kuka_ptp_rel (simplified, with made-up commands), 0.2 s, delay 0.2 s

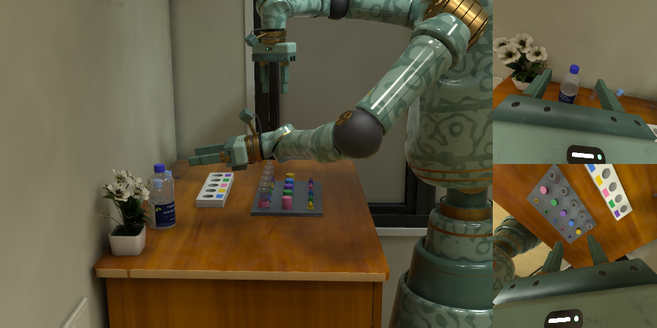R joints 106 17 -95 87 -115 106 142, 499 -48 297, -1 0 -100, 96 -29 -1, 46. L joints 47 39 -70 96 -15 -74 -61, 624 239 175, 97 17 -14, 17 -98 0, 83. Torso joints 326. Base. Camera 143 1578 520, 25 -93 -25, -97 -26 -2

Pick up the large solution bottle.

R: PTP_REL {A1 -0.32, A2 -0.14, A3 -0.13, A4 -0.43, A5 -0.05, A6 -0.19, A7 -0.21}
L: PTP_REL {A1 -0.86, A2 -0.56, A3 1.13, A4 -0.63, A5 -0.88, A6 0.97, A7 -0.74}
SET_torso({t1 1.7})
